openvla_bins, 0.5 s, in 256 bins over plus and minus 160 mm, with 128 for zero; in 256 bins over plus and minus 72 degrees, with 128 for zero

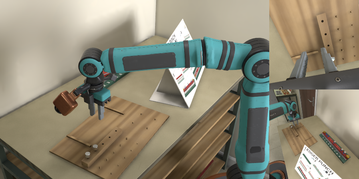R -144 94 1204, 0 83 56, 82 32 -48, 32. Base. Camera 878, 0 -83 -55

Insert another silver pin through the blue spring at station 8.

127 185 103 128 128 128 75 128 128 128
